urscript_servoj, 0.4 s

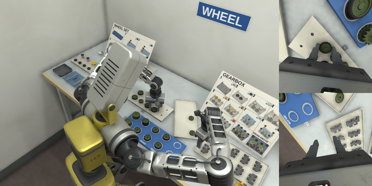R joints 124 56 -122 109 -74 82 -46, 416 -265 121, 0 0 -100, 100 5 0, 48. L joints 109 29 -121 104 102 -66 113, 425 116 29, 0 0 -100, -71 70 0, 39. Torso joints 321. Base. Camera -215 -588 1045, 44 59 -68, 80 -60 0
servoj([2.1607, 0.9774, -2.1252, 1.9026, -1.2853, 1.4276, -0.8019]) # right
rq_move(143) # right
servoj([1.9071, 0.5096, -2.1178, 1.8204, 1.7796, -1.1436, 1.9786]) # left
rq_move(165) # left
set_torso([0.321])
set_base([0.000, 0.000, 0.0000])

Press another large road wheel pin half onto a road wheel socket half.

servoj([2.1588, 0.9775, -2.1262, 1.9035, -1.2872, 1.4252, -0.8011]) # right
servoj([2.0243, 0.5305, -2.0704, 1.8947, 1.8736, -1.2182, 2.0057]) # left
rq_move(255) # left
set_torso([0.322])
